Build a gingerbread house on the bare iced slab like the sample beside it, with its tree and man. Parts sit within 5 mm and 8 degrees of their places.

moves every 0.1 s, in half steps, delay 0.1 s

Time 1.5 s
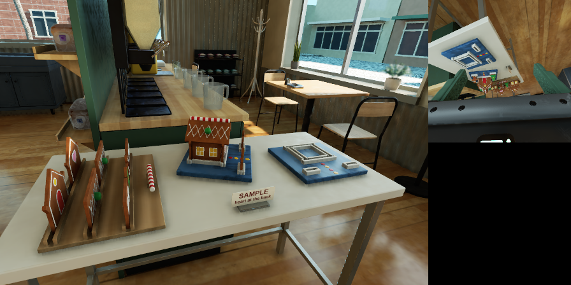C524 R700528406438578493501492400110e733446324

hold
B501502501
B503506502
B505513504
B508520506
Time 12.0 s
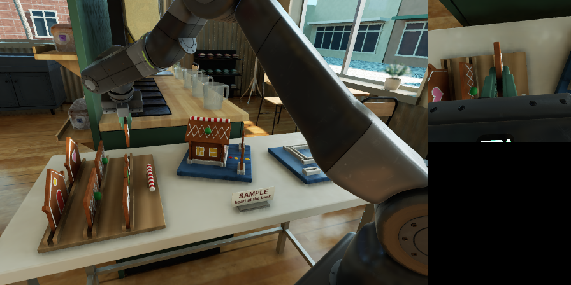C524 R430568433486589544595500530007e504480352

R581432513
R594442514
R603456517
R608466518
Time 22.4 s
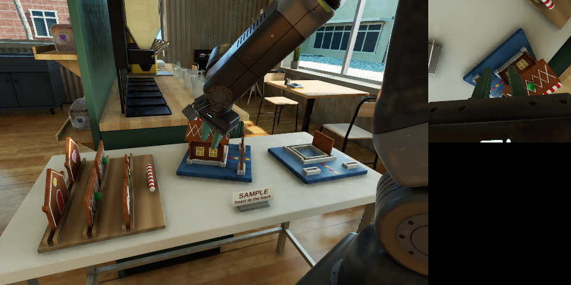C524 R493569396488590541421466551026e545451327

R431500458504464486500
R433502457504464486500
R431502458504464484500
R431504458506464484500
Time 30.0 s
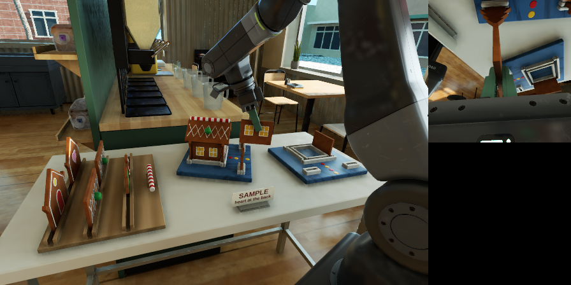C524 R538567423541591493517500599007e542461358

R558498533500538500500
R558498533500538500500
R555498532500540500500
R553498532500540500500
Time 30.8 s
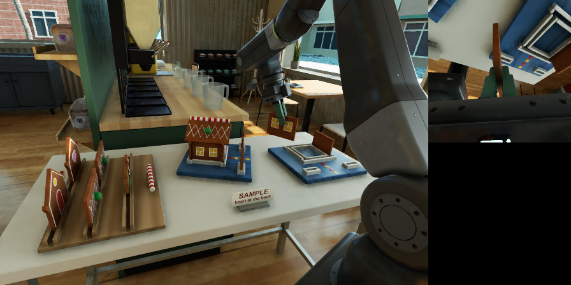C524 R562567438531591471568500573007e553469376

R554510534499538498500
R553516532499538498500
R553526532502538499500
R551534533502538499500
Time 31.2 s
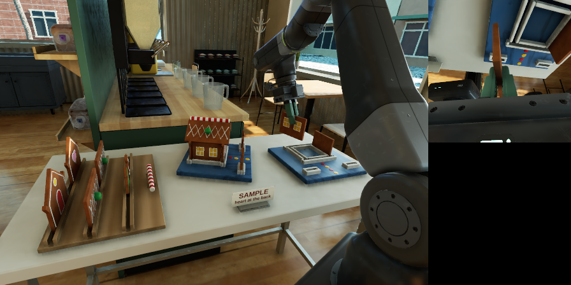C524 R572570445523590464584500554007e558475383

R544550529500532500500
R534564523500526500500
R520560511
R507542502502506499500
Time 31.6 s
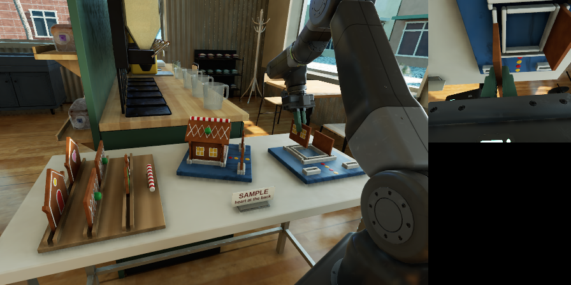C524 R582582452513590459595500530007e565486395

R499520498
R499506498
hold
hold
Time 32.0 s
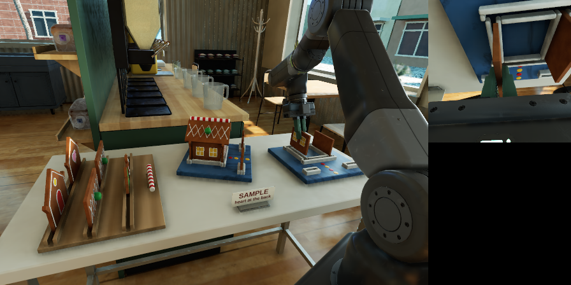C524 R583587452513591460596499529007e565487396

hold
hold
R499498496
R496498495
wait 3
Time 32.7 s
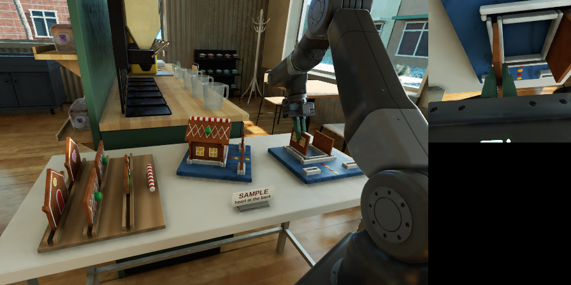C524 R582587451513591460596499529007e565487396

R501500496
R498502494498500501500
R498506494
R499508496
R499510496
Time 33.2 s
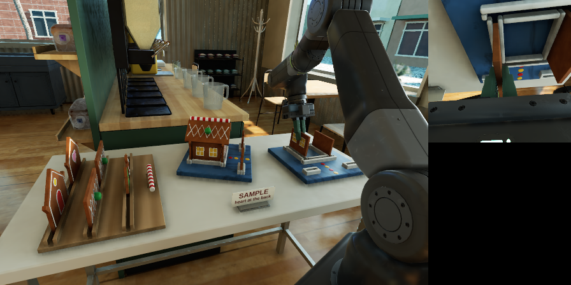C524 R582588451513590459596500529007e565487396

R499510496501500502500
R499510496
R501508498
R499508498
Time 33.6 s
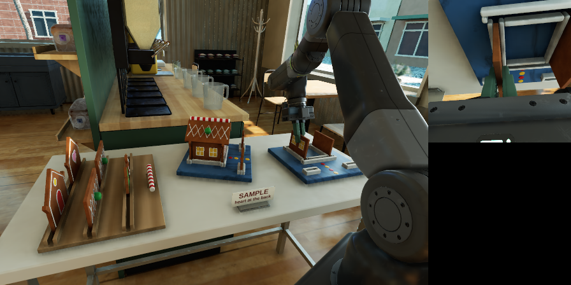C524 R582590451512590459596501529007e565488397

R499508498
R499506498
hold
hold
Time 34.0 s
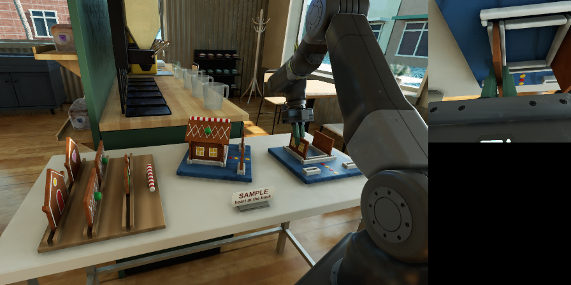C524 R582592451512590459596501529007e565489397

hold
R499498498500500500520
hold
hold
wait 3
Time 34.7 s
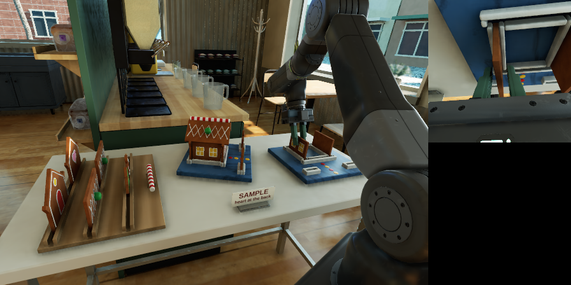C524 R582592451512590459596501529027e565489398

hold
hold
hold
hold
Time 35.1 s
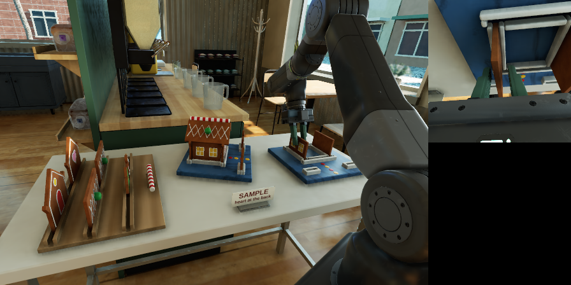C524 R582592451512590459596501529027e565489398

hold
hold
hold
hold
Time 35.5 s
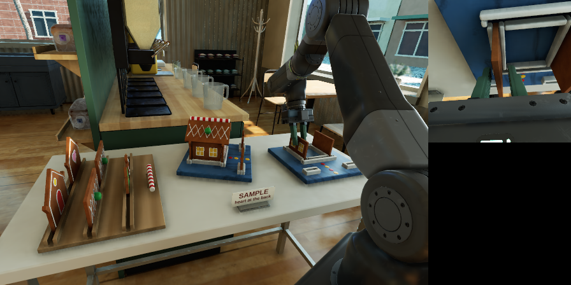C524 R582592451512590459596501529027e565489398

hold
R499478496
R499458496
R499438496
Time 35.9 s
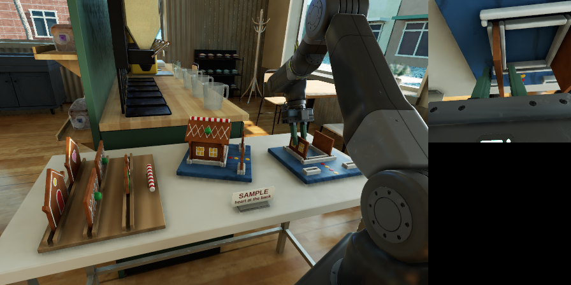C524 R582590451512590459596501529027e565487396

R494432495
R474434491504500501500
R449446484509500502500
R424458475513498502500
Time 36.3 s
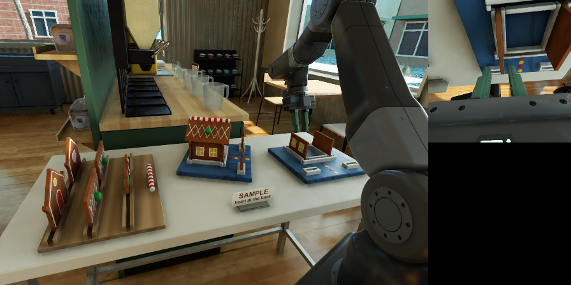C524 R578577450511591461596501529027e563479389

R405470470516500506500
R397478468517500508500
R397484468516500506500
R395490469518500505500
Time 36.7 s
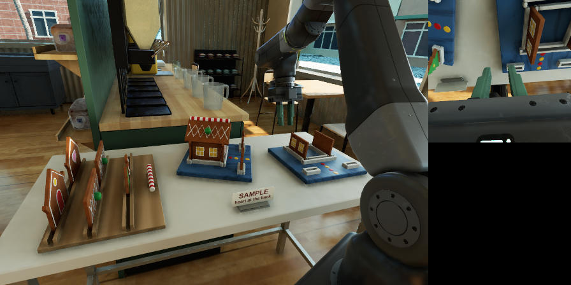C524 R558571444508596472595500530027e555470377

R395492469519500507500
R394492467519500507500
R396494466516500506500
R395498469516500506500
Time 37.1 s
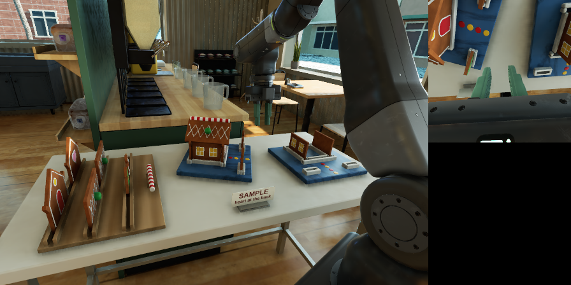C524 R536569438505599485595500530027e547465367

R395500469519500507500
R397498468519500507500
R397498468517500508500
R395500469517500508500
